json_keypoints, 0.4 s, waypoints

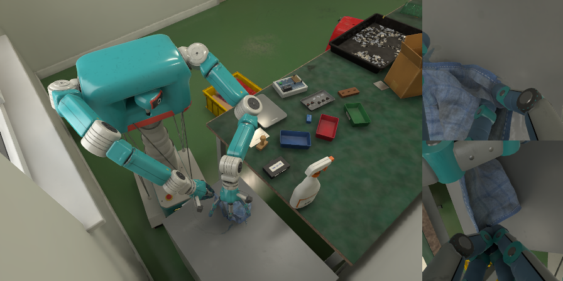R 511 113 740, 7 59 -81, -78 -47 -41, 0, tips 0 -4 124, 6 0 127, 0 4 127, -7 0 128. L 624 143 741, 45 -25 -86, 80 -31 51, 0, tips 0 9 125, 75 0 122, 0 -3 127, -75 0 122. Camera 1002 -49 1756, -58 22 -79, 41 91 -5
{"right": {"points": [502.3, 42.4, 837.0, 518.4, 117.8, 744.5, 502.8, 108.4, 736.3], "thumb": [0.0, -3.9, 124.3], "index": [5.5, 0.0, 127.5], "middle": [0.0, 3.9, 127.0], "ring": [-7.4, 0.0, 128.0]}, "left": {"points": [570.1, 173.6, 844.2, 632.0, 140.2, 746.5, 616.0, 146.5, 736.2], "thumb": [0.0, 8.6, 125.0], "index": [75.4, 0.0, 121.7], "middle": [0.0, -2.7, 126.5], "ring": [-75.4, 0.0, 121.9]}}

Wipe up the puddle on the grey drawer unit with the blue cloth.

{"right": {"points": [502.4, 42.4, 837.1, 518.2, 118.3, 745.0, 502.6, 108.9, 736.7], "thumb": [0.0, 27.2, 97.9], "index": [-40.9, 0.0, 82.8], "middle": [0.0, -42.8, 83.5], "ring": [40.2, 0.0, 82.4]}, "left": {"points": [570.2, 173.7, 844.4, 632.2, 140.4, 746.7, 616.2, 146.6, 736.5], "thumb": [0.0, -23.6, 98.7], "index": [76.0, 0.0, 121.4], "middle": [0.0, 42.8, 82.1], "ring": [-75.3, 0.0, 122.0]}}
